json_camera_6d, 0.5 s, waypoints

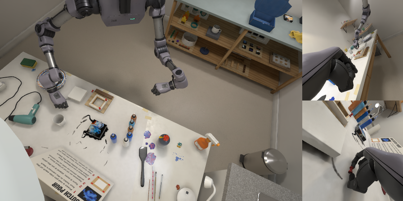R -653 48 1193, -28 69 67, 80 56 -24, 6, tips 15 30 108, 22 58 109, 5 44 65, -12 42 58, -28 39 53. L 18 -63 1202, -54 45 71, 82 10 56, 0, tips 21 -44 80, 20 -47 124, 5 -44 74, -11 -40 66, -27 -38 60. Base. Camera 1914, 14 -45 -88
{"right": {"position": [-0.653, 0.048, 1.193], "rotation": [0.539, -0.466, 0.701, 0.795, 0.556, -0.242], "gripper": 0.006, "thumb": [0.015, 0.030, 0.108], "index": [0.022, 0.058, 0.109], "middle": [0.005, 0.044, 0.065], "ring": [-0.012, 0.042, 0.058], "little": [-0.028, 0.039, 0.053]}, "left": {"position": [0.018, -0.063, 1.202], "rotation": [-0.184, -0.885, 0.428, 0.821, 0.101, 0.562], "gripper": 0.000, "thumb": [0.021, -0.044, 0.080], "index": [0.020, -0.047, 0.124], "middle": [0.005, -0.044, 0.074], "ring": [-0.011, -0.040, 0.066], "little": [-0.027, -0.038, 0.060]}, "base": [0.000, 0.000, 0.000]}

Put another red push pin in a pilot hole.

{"right": {"position": [-0.653, 0.048, 1.194], "rotation": [0.539, -0.467, 0.701, 0.795, 0.556, -0.241], "gripper": 0.010, "thumb": [0.015, 0.028, 0.108], "index": [0.022, 0.061, 0.109], "middle": [0.005, 0.045, 0.065], "ring": [-0.012, 0.042, 0.058], "little": [-0.028, 0.039, 0.053]}, "left": {"position": [0.019, -0.063, 1.202], "rotation": [-0.184, -0.885, 0.428, 0.821, 0.101, 0.562], "gripper": 0.000, "thumb": [0.021, -0.044, 0.080], "index": [0.020, -0.046, 0.125], "middle": [0.005, -0.044, 0.074], "ring": [-0.011, -0.040, 0.066], "little": [-0.027, -0.038, 0.060]}, "base": [0.000, 0.000, 0.000]}
